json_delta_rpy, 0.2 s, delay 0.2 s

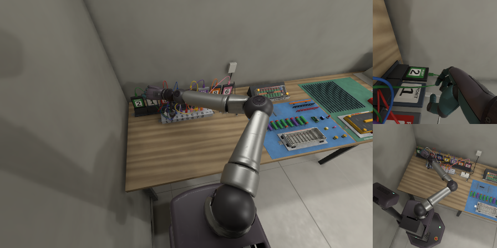R 716 214 180, 83 21 -52, -8 96 26, 13, tips 18 27 107, 17 66 108, 6 44 75, -10 40 66, -22 39 59. Base. Camera 17 139 766, 60 -12 -79, -19 -98 0

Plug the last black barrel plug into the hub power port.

{"arm": {"position": {"x": -3.2, "y": -1.5, "z": 0.5}, "rotation": {"roll": -0.2, "pitch": 0.8, "yaw": -0.1}, "little": {"little_x": -0.3, "little_y": -0.2, "little_z": 1.4}}}
